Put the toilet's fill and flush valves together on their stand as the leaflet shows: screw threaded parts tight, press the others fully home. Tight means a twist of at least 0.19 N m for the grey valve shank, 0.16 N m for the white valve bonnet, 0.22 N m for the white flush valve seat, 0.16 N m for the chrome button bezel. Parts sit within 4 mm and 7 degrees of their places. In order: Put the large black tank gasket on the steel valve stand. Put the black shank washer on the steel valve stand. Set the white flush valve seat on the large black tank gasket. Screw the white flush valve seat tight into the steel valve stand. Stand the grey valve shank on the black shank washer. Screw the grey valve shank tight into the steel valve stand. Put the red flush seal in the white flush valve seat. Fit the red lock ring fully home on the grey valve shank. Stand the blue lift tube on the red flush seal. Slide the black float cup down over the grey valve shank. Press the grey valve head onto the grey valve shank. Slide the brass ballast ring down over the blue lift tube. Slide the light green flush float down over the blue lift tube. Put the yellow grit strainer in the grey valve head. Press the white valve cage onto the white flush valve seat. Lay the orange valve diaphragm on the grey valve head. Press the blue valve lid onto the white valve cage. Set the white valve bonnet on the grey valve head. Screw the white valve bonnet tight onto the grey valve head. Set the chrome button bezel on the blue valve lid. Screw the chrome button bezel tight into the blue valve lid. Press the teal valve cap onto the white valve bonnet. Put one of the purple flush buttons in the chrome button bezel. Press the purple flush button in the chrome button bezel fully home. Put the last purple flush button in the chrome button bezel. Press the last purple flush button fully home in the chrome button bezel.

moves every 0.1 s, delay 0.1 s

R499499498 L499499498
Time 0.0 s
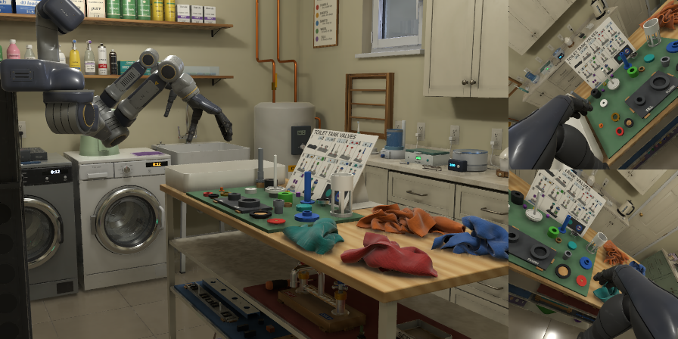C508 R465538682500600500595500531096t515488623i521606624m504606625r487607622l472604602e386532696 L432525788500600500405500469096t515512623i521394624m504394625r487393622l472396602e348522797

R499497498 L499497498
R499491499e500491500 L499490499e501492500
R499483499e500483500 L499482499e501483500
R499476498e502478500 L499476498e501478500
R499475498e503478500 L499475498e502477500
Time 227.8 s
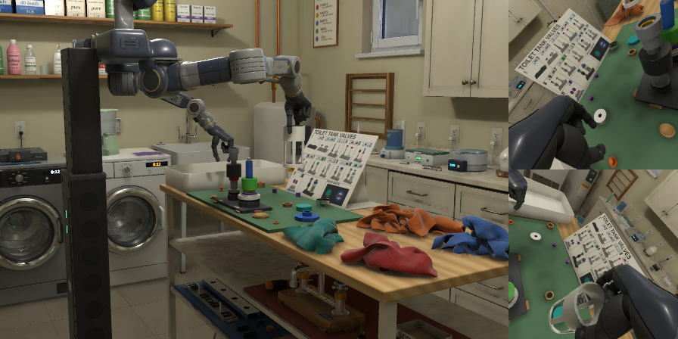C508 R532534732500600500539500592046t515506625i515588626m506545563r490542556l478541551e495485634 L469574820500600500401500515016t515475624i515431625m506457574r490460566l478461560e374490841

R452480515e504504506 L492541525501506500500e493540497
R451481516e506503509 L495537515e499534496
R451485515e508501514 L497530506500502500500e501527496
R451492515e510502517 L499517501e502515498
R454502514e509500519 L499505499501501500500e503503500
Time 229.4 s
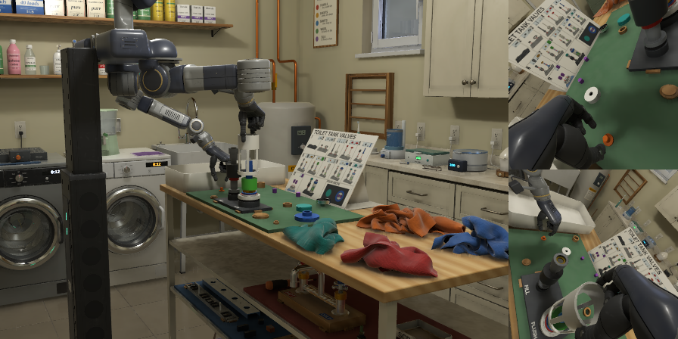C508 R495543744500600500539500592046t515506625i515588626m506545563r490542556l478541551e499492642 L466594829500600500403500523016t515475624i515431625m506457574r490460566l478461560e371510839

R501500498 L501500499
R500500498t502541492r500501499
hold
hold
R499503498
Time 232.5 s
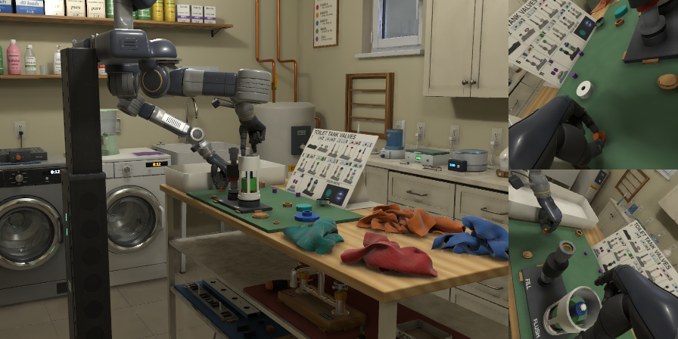C508 R496555744500600500539500592061t515494624i514598626m506543570r490541561l478540555e499499641 L467603829500600500403500523004t515468624i516441625m506456573r490460564l479461558e373516837

Rr500500502 Lm500500501r500500501
Rr500500502l501499503 Li500499500
Ri500501499r500500502
hold
Rl500500501
R499500499
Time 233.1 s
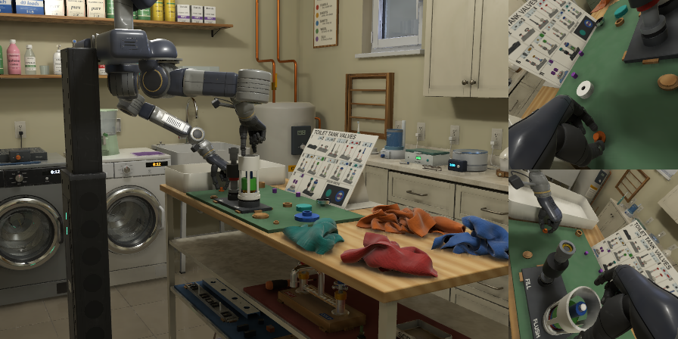C508 R496555744500600500539500592061t515494624i515598625m506543574r490541566l479539559e499499641 L467603829500600500403500523008t515470624i515437625m506456574r490460566l478461559e373516837

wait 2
Lt500495500i500504500
hold
Lt500495500i501504500
R499499499 Lt500495500i501505500
Lt499500500i500502500
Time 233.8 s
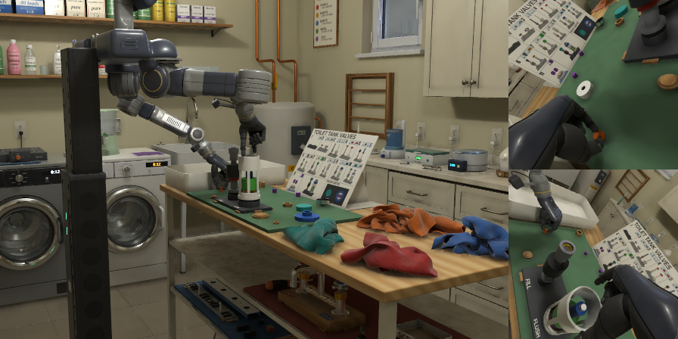C508 R496555744500600500539500592062t515494624i515599625m506543574r490541566l479539560e499499641 L467603829500600500403500523003t515466624i516440625m506456574r490460566l478461559e373516837

Lt500496498i500504498m500500499r500500499
Lt501494498i501505498m500500497r500500497l501500497
Lt501492498i501506498
Lm500500497r500500497
Li501507498m500500497r500500497l501500498
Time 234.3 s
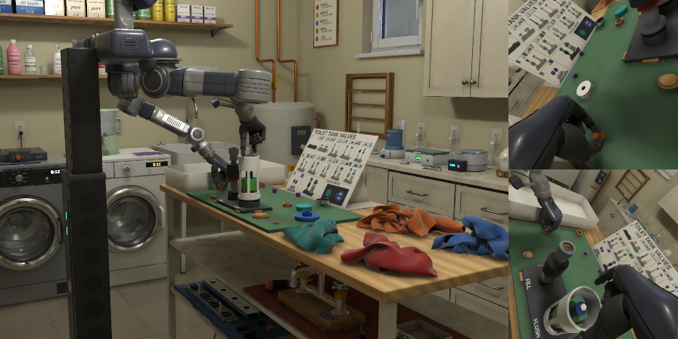C508 R496555743500600500539500592062t515494624i515599625m506543574r490541566l479539560e499499641 L467603829500600500403500523000t515464624i516442625m506456572r490460564l479461557e373516837

L499499499m500500497l500500498
Lm500500497r500500497l500500498
Lt501493498m500500497l500499498
R503495496t500508500i500490500 L500489498m500500497r500499498
R511487489t500512500i500487500e495489489 L500472495
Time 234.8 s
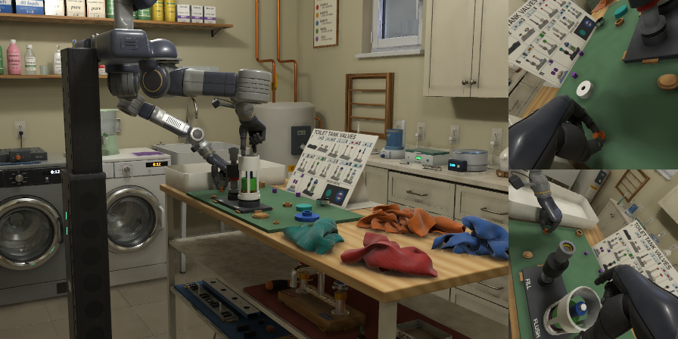C508 R496555743500600500539500592062t515494624i515599625m506543574r490541566l479539560e499499641 L467603829500600500403500523000t515464624i516442625m506456568r490460560l479461554e373516837

R521489480t500511500i500488500e490489480 L502458488m500500498r500499498l500499499
R531501472t500510500i500489500e485499473 L505453479
R536512467t500510500i500494500e483507474 L507453470
R537517467t500503500i500495500e483512476 L509456465r499499499
R536520468t500502500e485514482 L510459462
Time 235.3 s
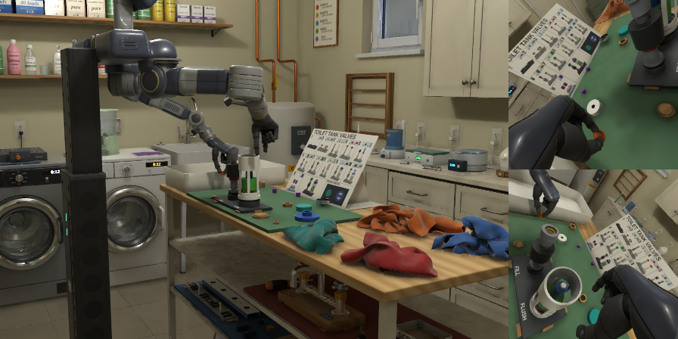C508 R509554733500600500539500592037t515510625i515581625m506543574r490541566l479539560e493497630 L469582821500600500403500523000t515464624i516442625m506456565r490459558l478459553e374499841

R535521469t500502500e486514484 L510461460
R534523470i500499500e489517490 L510463459
R532525471i500496500e491517493 L510465458
R531527472t501511499i501487499m500500498r500500498l500501498 L510467456e523490498
R531529473t500504500i500496500m499500500r500499500l500501500 L510468455e524500499
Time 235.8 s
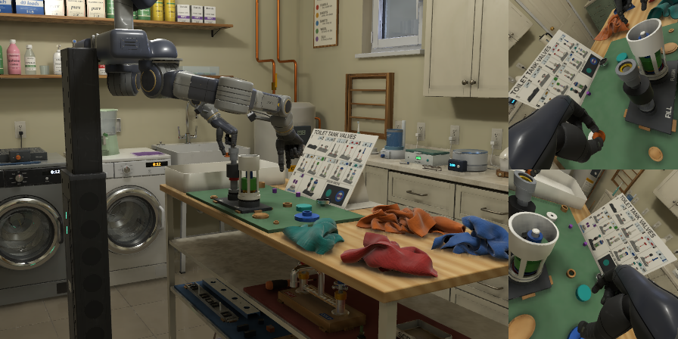C508 R528567716500600500539500592032t515514625i515578625m506543574r490541566l479539560e485506622 L475561800500600501403500523000t515464624i516442625m506456565r490458557l478459553e385482840

R528533475t500499500i500504500m500500501r500500501 L511470454e532496496
R525537478l500500501 L512473453e539490492
R518537483 L510484458e538492490
R509533491 L506499469e529498492
R502523497 L503506482
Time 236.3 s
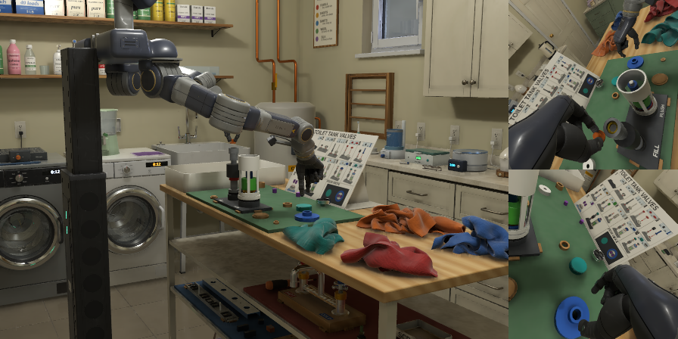C508 R543586703499600500539500592030t515515625i515578625m506543574r490541566l478540559e483518624 L481547775499600500403499523000t515464624i516442625m506456565r490458557l478459553e402479837

R499510501 L500504493
hold
Lt502493498l500500499
hold
hold
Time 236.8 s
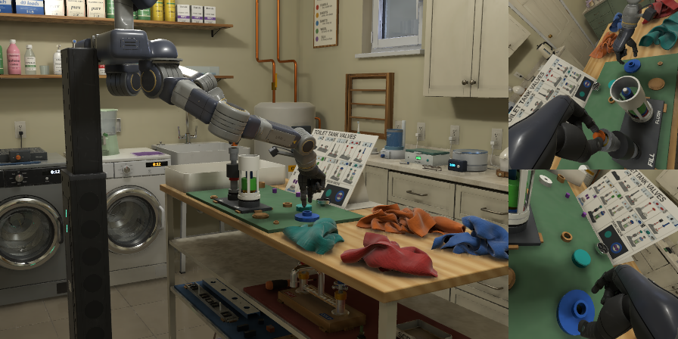C508 R544592703500600500539500592031t515515625i515578625m506543574r490541566l478540559e482522625 L482549770500600500403499523000t515464624i516442625m506456565r490458557l478459552e407479835

hold
R499498501 L498500501
hold
hold
hold
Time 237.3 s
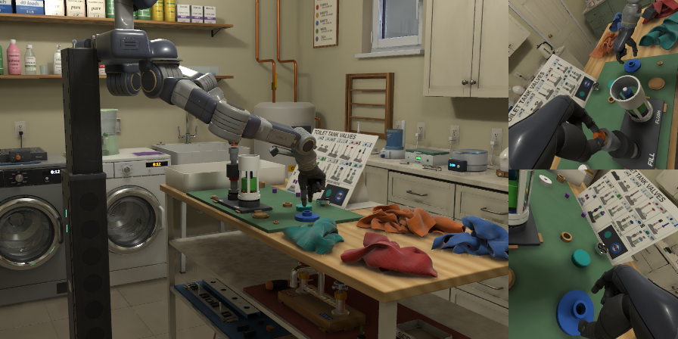C508 R544592703500600500539500592031t515515625i515578625m506543574r490541566l478540559e482522625 L482549771499600500403499523000t516464624i516442625m506456565r490458557l478459552e406479836

hold
L499501500
L498502500
L497503500
L497504500
L498505500
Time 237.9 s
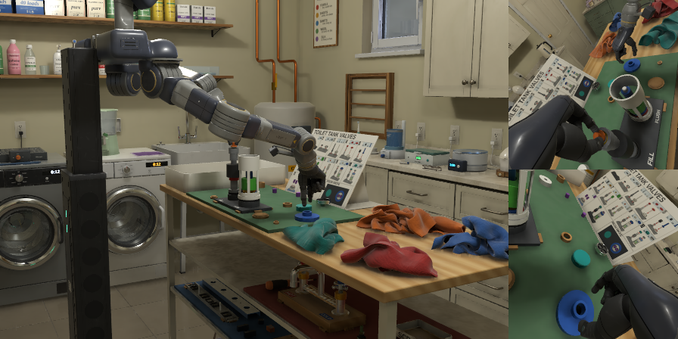C508 R544592703500600500539500592031t515515625i515578625m506543574r490541566l478540559e482522625 L482550771499600500403499523000t516464624i516442625m506456565r490458557l478459552e406480836

L499505500
L499504500
hold
hold
R499512500t500505500i500495500 Lt500496499i500504499
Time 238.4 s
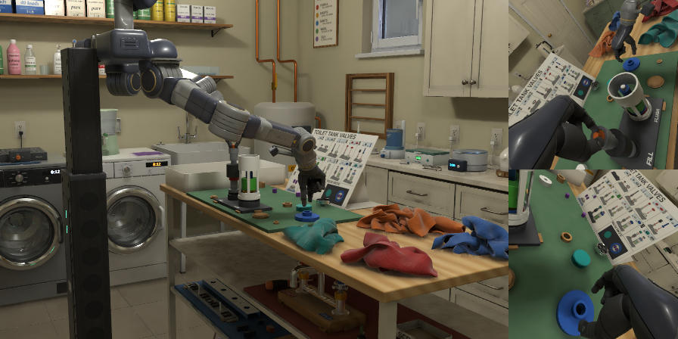C508 R544592703500600500539500592031t515515625i515578625m506543574r490541566l478540559e482522625 L481552771500600500403500523000t516464624i516442625m506456565r490458557l478459552e407482836

R499524499 L499500500t500499500i500501500
R499522499t500502500i500499500 L499499500t500501500i500499500
R499513500t501511498i501491499m500500499r500500499l501500499 L499497500t500503500i500497500
R499505500t500501500i500499500m499500500l501500500 L499486500t501504500i500496500
R499501500t501510498i501490498m500500498r500500498l500500499 L498477500t500507500i499494500m500500501r500500501l500500501
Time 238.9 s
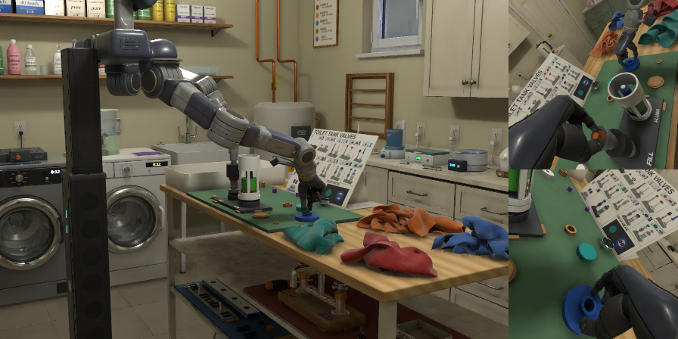C508 R544600703500600500539500592023t515520624i515574625m506543574r490541566l478539559e481527627 L482552771499600500403499523003t516466625i516440626m506456565r490458557l478459552e407481836

Rt499496501i499503501m500500501r500499500l500500501 L498482500m500501505r500500502l500500503e496487499
Rr500500501 Lt499504500i499496500r500501506l500501503
Rt499495501i499505501m500500501 Lm500500504l501503504
Rt500498500i500501500 L499500500m500499504r500500504l501502503
Rt500506500i500494500 Lr500500502l501501503
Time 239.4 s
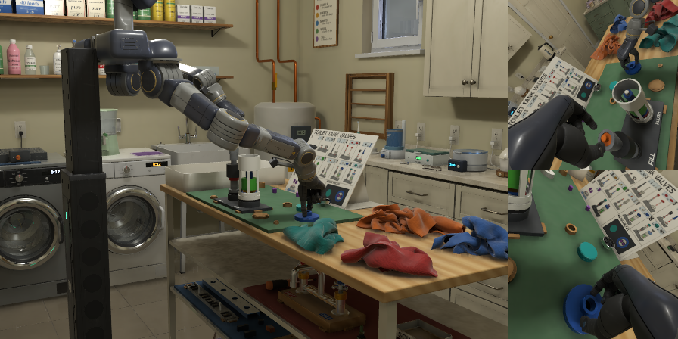C508 R544601703500600500539500592022t515521625i515573626m506543575r490540566l479539560e481527628 L481545771500600500403500523013t516472625i515433626m507457570r490459562l478460555e405477835

Ri500494500 Lr500500502
Rt500506500i500494500 Lm500500502l501500502
Rt500501500i500493500 Lr500500502
Rt500504499i500495499 Lr500501501
Rt501510497i501490497m500500498r500500498l500500498
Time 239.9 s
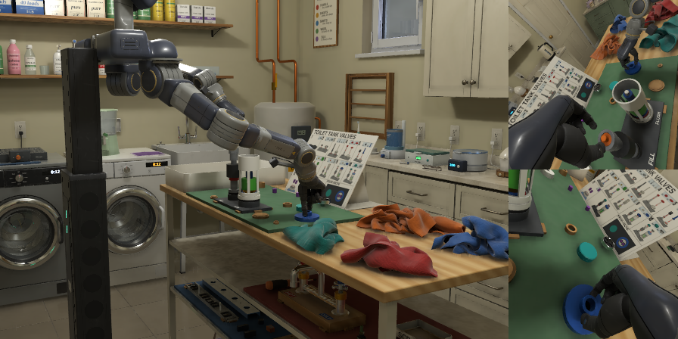C508 R544601703500600500539500592016t515525625i515568626m506543574r490540566l479540560e481527628 L481545771500600500403500523013t515473625i515433626m507456574r490459565l479462559e405477835

Rt501516496i502487496m500500497r500500497
Rt501516496i502486496m500500497l501500497
Rm500500497r500500497
Rm500500497r500500497l501501498
Rm500500497r500500497l500500498
Rm500500497r500500497l500500498
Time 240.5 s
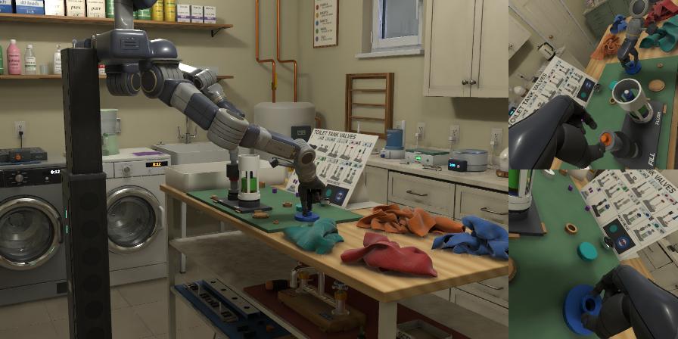C508 R544601703500600500539500592014t515526624i515567625m506544570r490540562l479540557e481527628 L481545771500600500403499523013t515473625i515433626m507456574r490460566l479462559e405477835

hold
R498496500m500500497r500500497l500501498 L499500503t500504500i500497500
R498481501e504487496 L503502516500498499500t500512500i500488500
R497464502m500500497r500501498l500501498e505478492 L508507530500496499500t500520500i500481500
R492453506e505473490 L511516540500494500500i500483500
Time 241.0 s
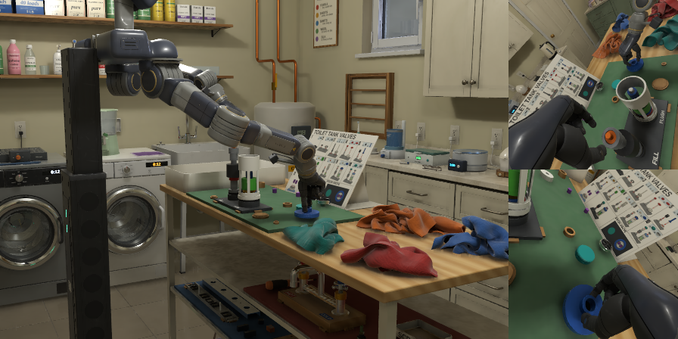C508 R544595703500600500539500592014t515526624i515567625m506544565r490540558l479541553e482525627 L483546775500600500402500521024t515480625i515426626m507456574r490460566l479462559e404477836

R487450510e505472491 L511524544500493500500
R482451514m500501499r499501499l500501498e505471493 L511529544500492500500
R478453517e505473496 L512532542500491500500
R475456520e507473500 L511534540500491499500
R472460523m500501499r500501499e508472502 L510535539500491499500
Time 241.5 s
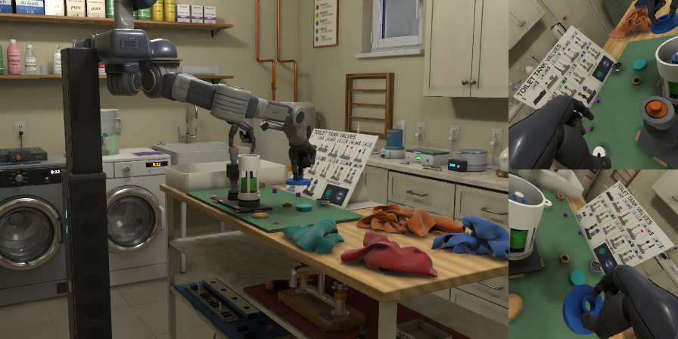C508 R535570710500600500539500592014t515526624i515567625m506544563r490542557l478542551e484510621 L490561798499600500400499507044t515493625i515413626m507456574r490460566l479462559e399486839

R469463525 L510537537501491500500
R467466527 L510539535501491500500
R465469529 L508543530500492499500e508528497
R464472530 L507544525500494499500
R463476531e515478519 L504540515501496499500
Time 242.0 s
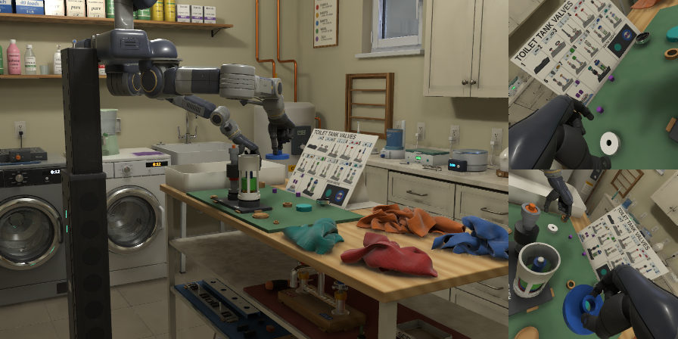C508 R518551725500600500539500592015t515526624i515567625m506545562r490542556l478542551e488496624 L496583817499600499400499491044t515493625i515413626m507456574r490460566l479462559e400500839

R461481531 L501532506
R459488532 L499517501500499500500
R461497531 L499505500500499500500
R473511522e514500527
R485521512
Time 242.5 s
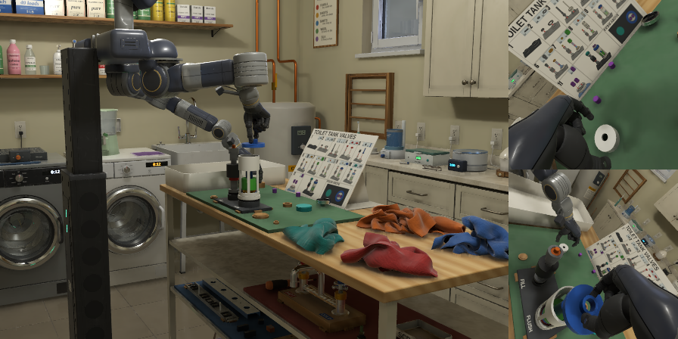C508 R498545742500600500539500592015t515526624i515567625m506545562r490542556l478542551e497488638 L497595820500600500401500488044t515493625i515413626m507456574r490460566l479462559e402509837

R494516504
hold
R499500498 L499499498
hold
hold
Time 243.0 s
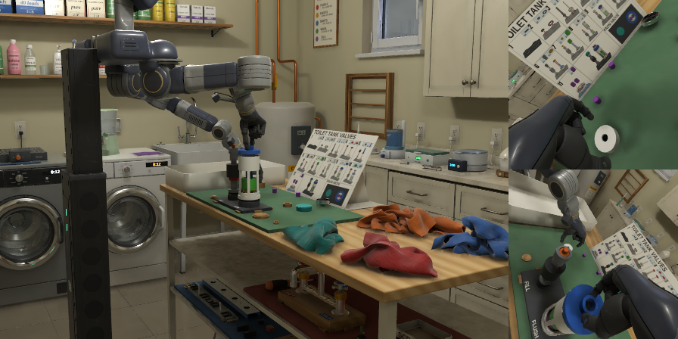C508 R496551744500600500539500592015t515526624i515567625m506545562r490542556l478542551e499490642 L497595820500600500401500488044t515493625i515413626m507456574r490460566l479462559e402509837

hold
R499502499
R499504499
R499506499
R499507499
R499508499
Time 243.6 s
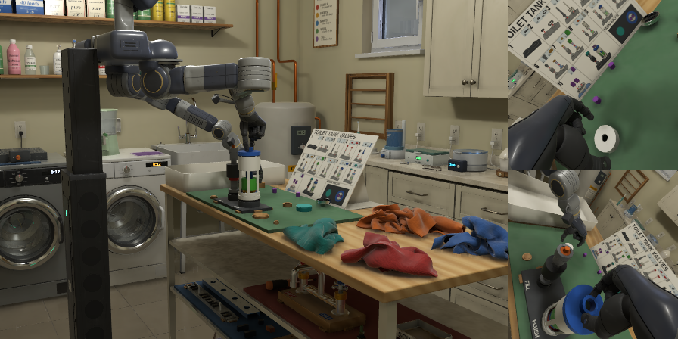C508 R496552744500600500539500592015t515526624i515567625m506545562r490542556l478542551e499491642 L497595820500600500401500488044t515493625i515413626m507456574r490460566l479462559e402510837

R499508499
R499509500
R499511499
R499511499
hold
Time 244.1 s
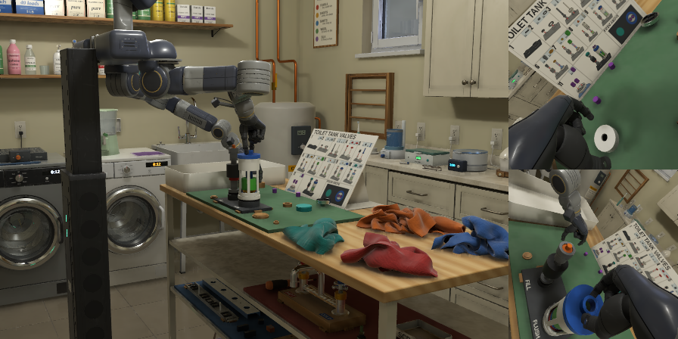C508 R496555744500600501539499592015t514526624i515567625m506545562r490542556l478542551e499493642 L496594819500600500401500488044t515493625i515413626m507456574r490460566l479462559e402509837

hold
hold
R499505499t501512497i502490497 L500512500t500496500i500503500
R499500499t500504499i500496499 L501523499i500504500e504513495
R499498499t500499500i500501500 L501521498t500496500e504511495
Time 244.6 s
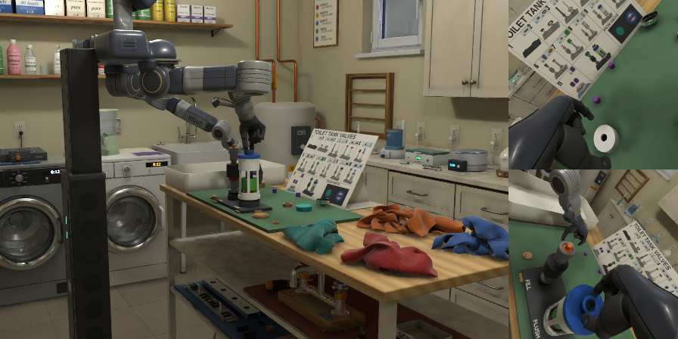C508 R496555744500600500539500592015t514526624i515567625m506545562r490542556l478542551e500493642 L496597820500600500401500488043t515493625i515413626m507456574r490460566l479462559e403511837

R499495499t500498500i500502500 L499512499t500501500i500499500e502506497
R499485499t500497500i500504500 L498505498t500496500i500504500m500500499r500500499l500499500
R498476499t500496500i500504500 Lt500498500i500502500m499500500r500500501l500499501
R498482499t500494500i500508500m500499505r500500503l500498504e499486501 Li500503500r501500500l500499500
Rm500498507r500499504l500499503e500493501 Lt500501500i500500499m500500501r500500501
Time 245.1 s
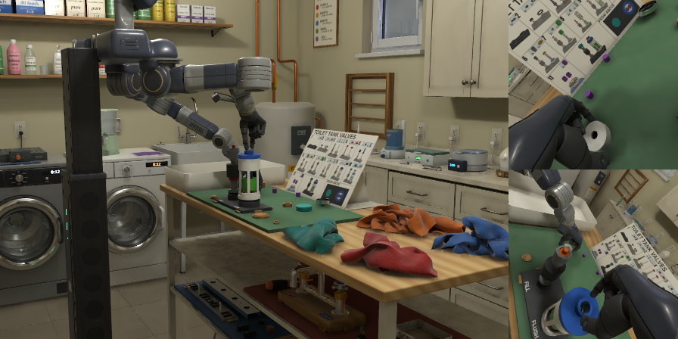C508 R496549744500600500539500592021t514522624i515570625m506545562r490542556l478542551e499490642 L497603819500600500401500488036t515488625i515418626m506456574r490460565l479461559e404515835

Rm500499508r500498507l501498506
Rm500500506r500499504l500499502
Rm500500505r500500504l500500502
Rr500500502l500500502 Lt500499500i500500501
Rr500500502
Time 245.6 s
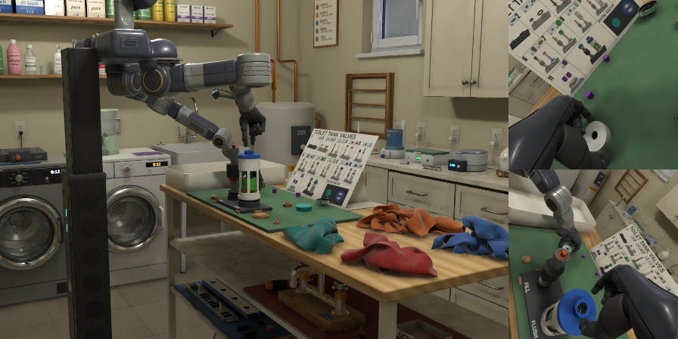C508 R496548744500600500539500592028t514517624i515577625m506544572r490541563l478540556e499488642 L497603819500600500401500488037t515489625i515418625m506456574r490460566l479460559e404515835

Rr500500502
R499500499r500500502l500500502
L499499499
Rr500499501l501500501
hold
Lt500496500i500504500
hold
Lt500496500i500505500
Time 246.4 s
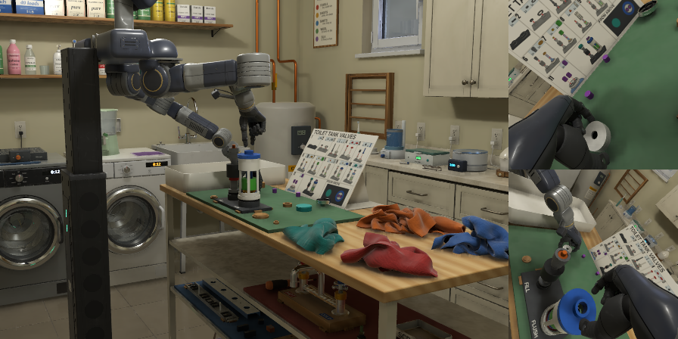C508 R496548744500600500539500592028t514517624i515577625m506543574r490540566l479540559e499488642 L497603819500600500401500488035t515487625i515419626m506456574r490460566l479460559e404515835

Lt500496500i500505500
Lt500496500i500506500
Lt500499499i500503499
Lt500494499i501506499m500500498r500500498l500500499
Lt500489498i501510498m500500497r500500497l500500497
Lt500488498i501511498m500500497
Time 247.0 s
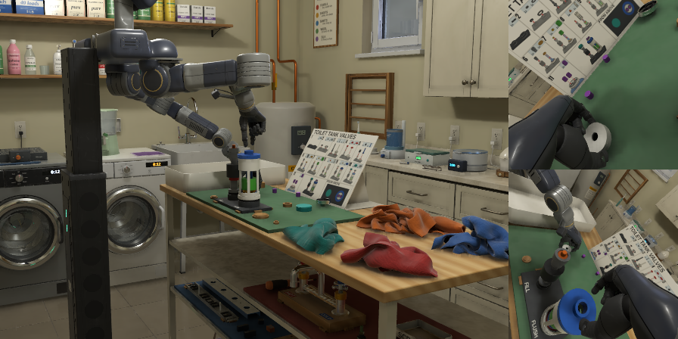C508 R496548744500600500539500592028t514517624i515577625m506543574r490540566l479540559e499488642 L497603819500600500401500488030t515485624i515424625m506456574r490460566l479460559e404515835

Lt501488498i501512498m500500497r500500497
Lm500500497r500500497l501499498
Lm500500497l501499498
Lm500500497r500500497l501499498
R503495496500501500500 L499490499500499500500
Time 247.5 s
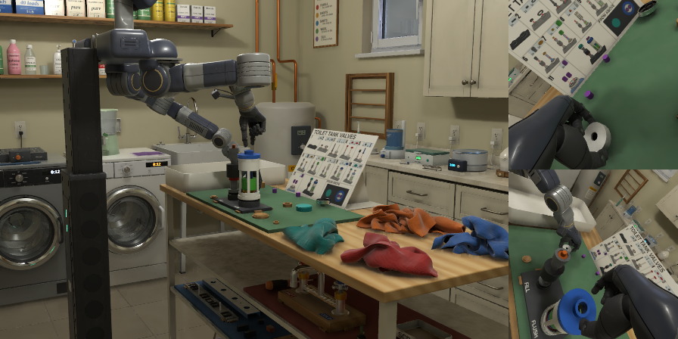C508 R496548744500600500539500592028t514517624i515577625m506543574r490540566l479540559e499488642 L497603819500600500401500488028t515483624i515425625m506456569r490460561l479459555e404515835

R512488492500503500500 L499473498500497500500m500500497r500499497l500500498
R522490487500507500500 L498458495500493499500
R531501482500510500500 L496452490500488500500m500500497r500499498l500500498e494481506
R537510479500513500500 L494452485500484500500e499482504
R538515478500515500500 L494455481500483500500m500499498r500499498l500499498e505485501
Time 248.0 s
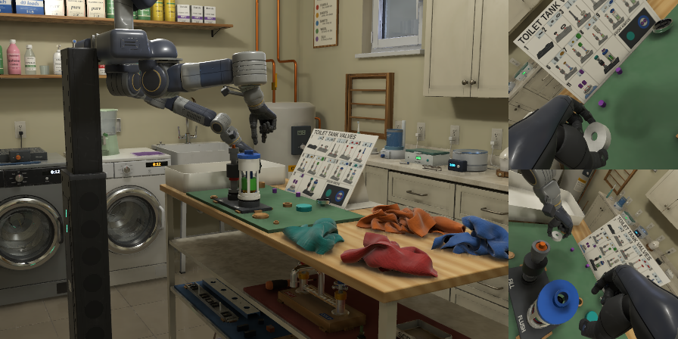C508 R507546737500600500550500587028t514517624i515577625m506543574r490540566l479540559e496487636 L496585816500600500403500474028t515483624i515425625m506456565r490459558l479459552e401509837

R537517479500516500500 L494459479500482501500e509486500
R535520480500516499500 L493462476500482501500e517486497
R533523481500516499500 L491466474500482500500r499498499
R532525482500515500500e500513500 L491468473500483500500
R526527485500512500500 L491470471500483501500
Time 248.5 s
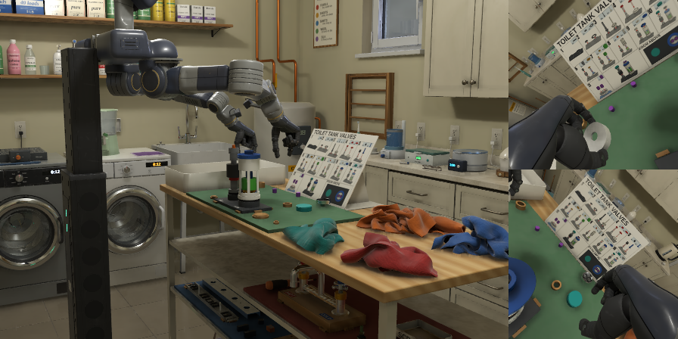C508 R527557727499600500573500568028t514517624i515577625m506543574r490540566l479540559e493493631 L492564804501600500417501444028t515483624i515425625m506455563r490458556l478458551e406501837

R517526490500508499500 L490472468500482501500
R509519494500505499500 L489473465500482501500e537489482
R503508498 L487473462500482501500e539488479
L486475459500483501500e541489475
L485479455500484501500e541478469
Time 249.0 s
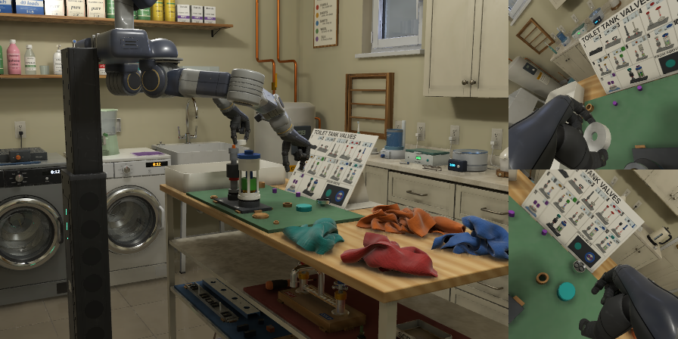C508 R534567723500600500580500560028t514517624i515577625m506543574r490540566l479540559e493500631 L487549786501600500440501420028t515483624i515425625m506455563r489457556l478458551e422495830

L487487459500487501500e535471469
L490502470500492501500e524481476
L494508483499496501500e514492484
L496506493499498501500e506496493
hold
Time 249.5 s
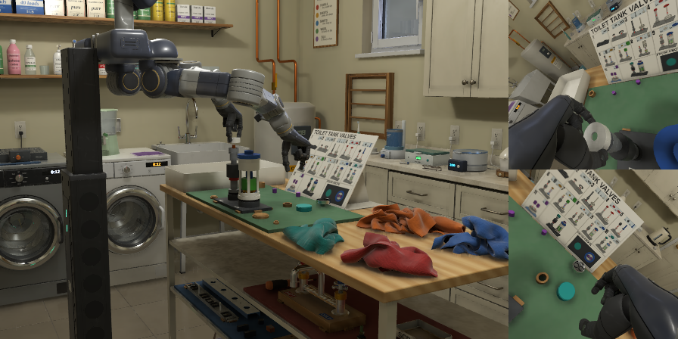C508 R534567722500600500580500560028t514517624i515577625m506543574r490540566l479540559e493500631 L482547770500600500454500411028t515483624i515425625m506455563r489457556l478458551e437486817

hold
hold
L499499500
hold
L499502501
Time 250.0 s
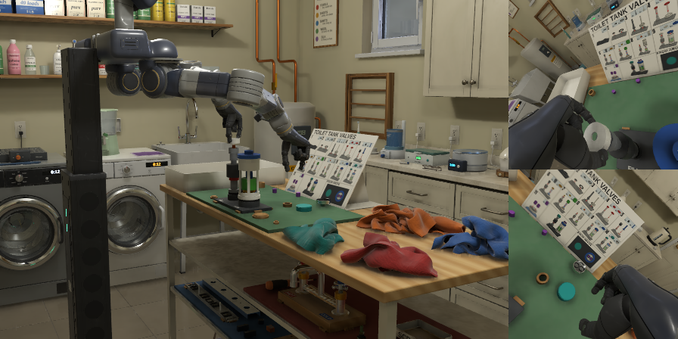C508 R534567723500600500580500560028t514517624i515577625m506543574r490540566l479540559e493500631 L482547770500600500455500411028t515483624i515425625m506455563r489457556l478458551e438486816

L499504501e500496499
L499505501e500494499
L499505500e500496500
L498506500e501496498
L498505500
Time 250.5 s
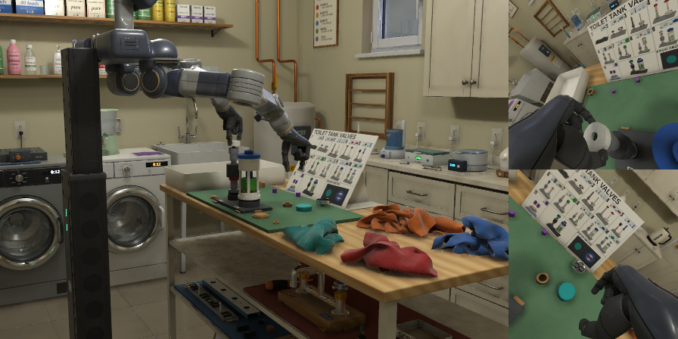C508 R534567723500600500580500560028t514517624i515577625m506543574r490540566l479540559e493500631 L482550771500600500455500411028t515483624i515425625m506455563r489457556l478458551e438484816

L499505501
L499505501
L498505501
L498503500
hold
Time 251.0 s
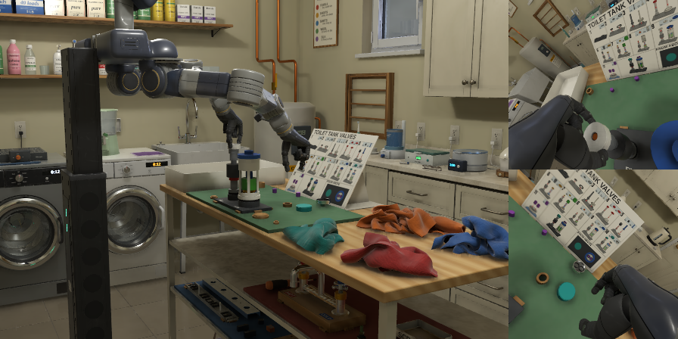C508 R534567723500600500580500560028t514517624i515577625m506543574r490540566l479540559e493500631 L482552771500600500454500411028t516483624i515425625m506455563r489457556l478458551e438484815

hold
L498501500500518500500
L498501500500537500500e475490523
R498499501 L498501500500544500500
L498501500500544500500e463492528
L498501500499545500500
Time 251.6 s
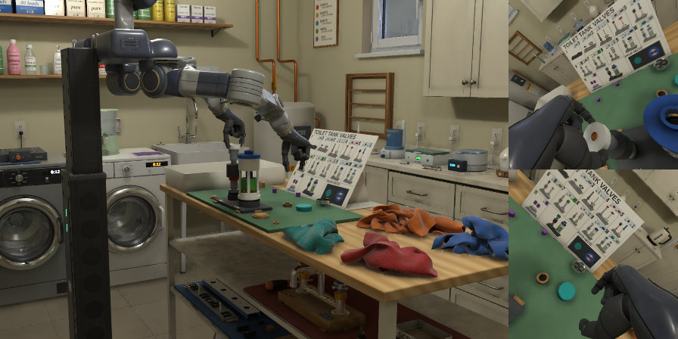C508 R534567723500600500580500560028t514517624i515577625m506543574r490540566l479540559e493500631 L482552771500600500422500438028t516483624i515425625m506455563r489457556l478458551e430482823

L498501500499545500500e456496526
L497501500500544500500
L497502500500543500500e468490512
L497502500499538500500e478486505
L498501501499532499500t498489499e484498505
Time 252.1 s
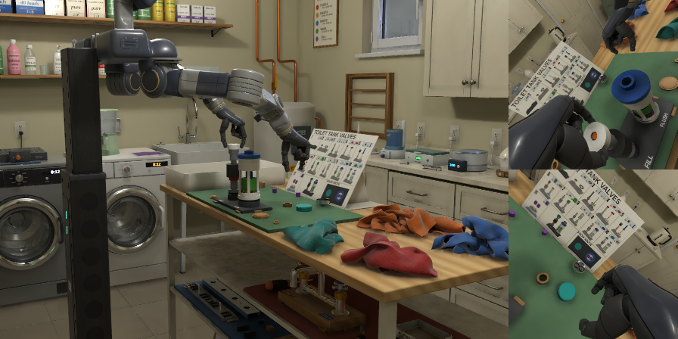C508 R534567723500600500580500560028t514517624i515577625m506543574r490540566l479540559e493500631 L482553770499600501401499514028t516483624i515425625m506455563r489457556l478458551e410478834

L498501501500530499500
L499501501500531500500e493531509
L499501501499531500500
L498501501499533500500
L498501501500538500500
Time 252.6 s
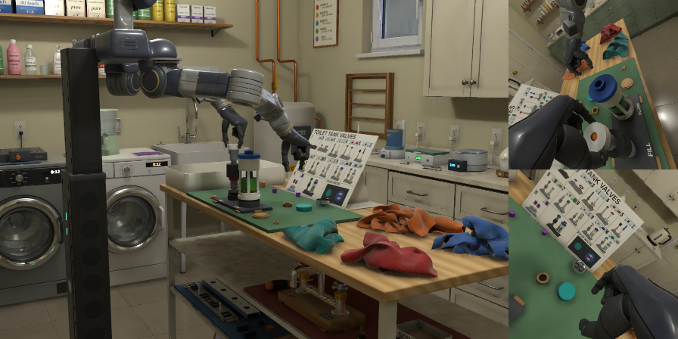C508 R534567723500600500580500560028t514517624i515577625m506543574r490540566l479540559e493500631 L481553770500600500425499566028t515483624i515425625m506455563r489457556l478458551e404486837

L499501501500543500500e519532494
L499501501500545500500
L499501500500545500500e533513485
L499501500500545500500
L499501501500545500500e538503478
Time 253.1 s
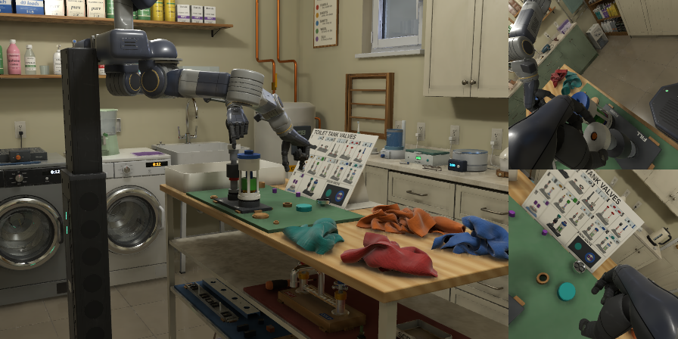C508 R534567723500600500580500560028t514517624i515577625m506543574r490540566l479540559e493500631 L481553771500600501492499600028t515483624i515425625m506455563r489457556l478458551e415500833

L499501501500545501500
L499501500500545501500e537497472
L499501500500544500500
L499501500500540500500e529495473
L499501500500525500500
